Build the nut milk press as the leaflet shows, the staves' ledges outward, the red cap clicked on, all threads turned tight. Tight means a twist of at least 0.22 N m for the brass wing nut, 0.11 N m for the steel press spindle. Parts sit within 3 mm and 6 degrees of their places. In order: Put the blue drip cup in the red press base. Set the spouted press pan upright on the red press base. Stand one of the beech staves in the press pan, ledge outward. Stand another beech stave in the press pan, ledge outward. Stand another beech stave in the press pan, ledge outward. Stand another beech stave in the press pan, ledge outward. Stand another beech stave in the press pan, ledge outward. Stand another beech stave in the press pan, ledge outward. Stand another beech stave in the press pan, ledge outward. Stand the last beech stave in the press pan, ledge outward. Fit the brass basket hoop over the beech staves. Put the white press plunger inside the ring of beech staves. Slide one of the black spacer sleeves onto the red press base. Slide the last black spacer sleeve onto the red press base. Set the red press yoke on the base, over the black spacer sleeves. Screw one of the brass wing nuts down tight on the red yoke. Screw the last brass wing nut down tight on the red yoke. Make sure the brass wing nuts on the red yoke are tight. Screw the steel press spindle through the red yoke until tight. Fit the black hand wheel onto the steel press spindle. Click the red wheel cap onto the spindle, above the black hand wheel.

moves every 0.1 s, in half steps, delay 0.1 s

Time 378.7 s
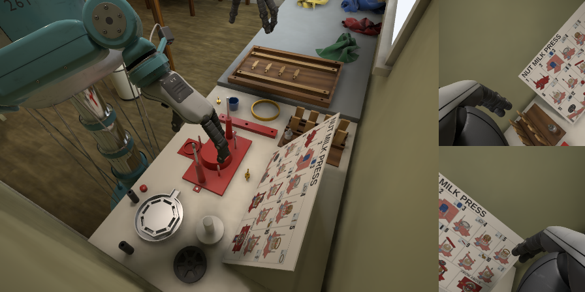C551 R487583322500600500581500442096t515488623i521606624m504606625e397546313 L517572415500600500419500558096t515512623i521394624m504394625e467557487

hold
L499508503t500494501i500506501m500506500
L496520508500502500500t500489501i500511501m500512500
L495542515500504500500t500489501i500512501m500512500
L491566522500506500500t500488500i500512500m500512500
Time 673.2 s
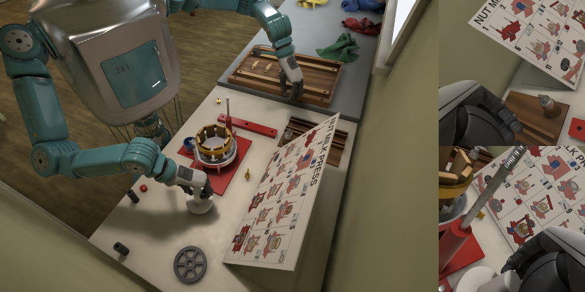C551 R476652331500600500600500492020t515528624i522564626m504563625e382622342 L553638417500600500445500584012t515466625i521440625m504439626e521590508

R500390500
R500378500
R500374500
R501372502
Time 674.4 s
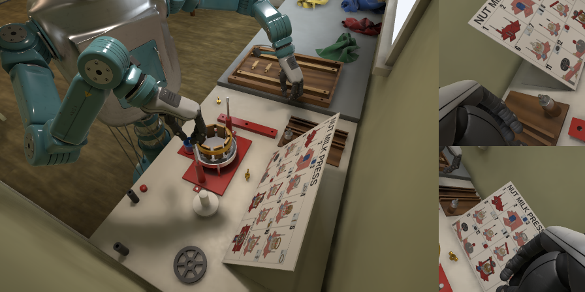C551 R477599338500600499600500492008t515535624i521559625m504559625e399597333 L553638417500600500445500584012t515466625i521440625m504439626e521590508

Rt500498500i500501500m500501500
R502510499t500493500i500506500m500507500
R500522497t500488500i500512500m500512500
R503546493t500486500i500514500m500514500
R502570489m500509500
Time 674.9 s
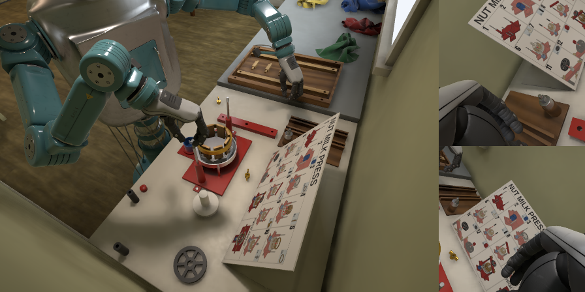C551 R477601338500600499600500492022t515528624i521565626m504566625e399599333 L553638417500600500445500584012t515466625i521440625m504439626e521590508

R504594485
R504612482i500501500
R504622482
R504622482502500499500
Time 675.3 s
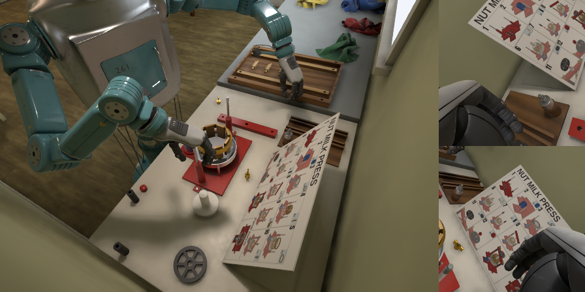C551 R478620335500600499600500492041t515519624i521575626m504575625e393608336 L553638417500600500445500584012t515466625i521440625m504439626e521590508

R506612484
R505598486
R503572490
R503546493
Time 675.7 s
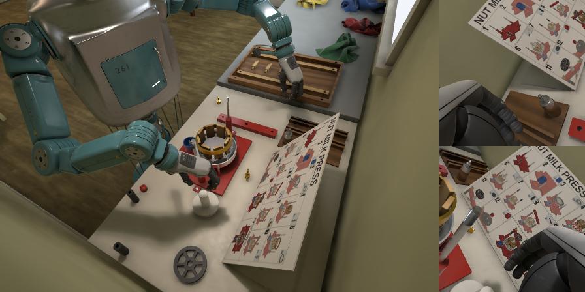C551 R479644332500600500600500492041t515519624i521575626m504575625e388618340 L553638417500600500445500584012t515466625i521440625m504439626e521590508

R502522496
R502508499
hold
hold
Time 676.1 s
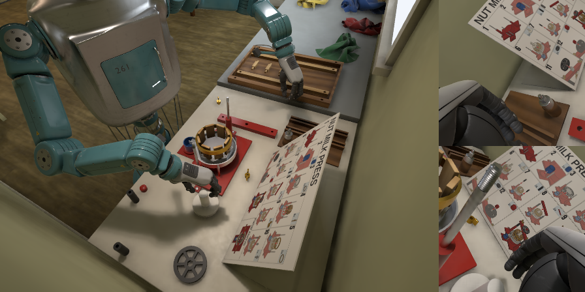C551 R480650331500600500600500492041t515519624i521575626m504575625e387619342 L553638417500600500445500584012t515466625i521440625m504439626e521590508

R498506501
R498514501
R500526500
R500536500
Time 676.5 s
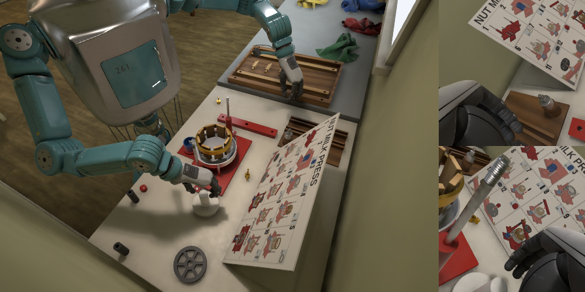C551 R480652331500600500600500492041t515519624i521575626m504575625e386620342 L553638417500600500445500584012t515466625i521440625m504439626e521590508

R500540500
R500536500
R500526500
R500514500
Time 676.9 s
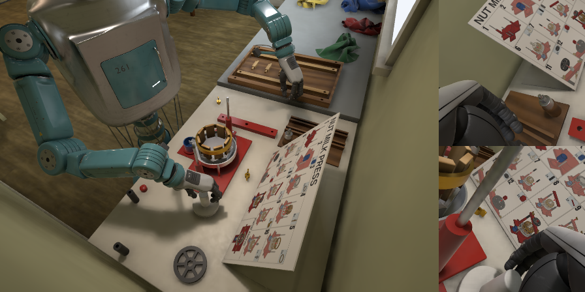C551 R480660331500600500600500492041t515519624i521575626m504575625e386622344 L553638417500600500445500584012t515466625i521440625m504439626e521590508

hold
hold
R500500500t500503500i500497500m500497500
Rt500508500i500491500m500491500
Rt500512500i500487500m500488500
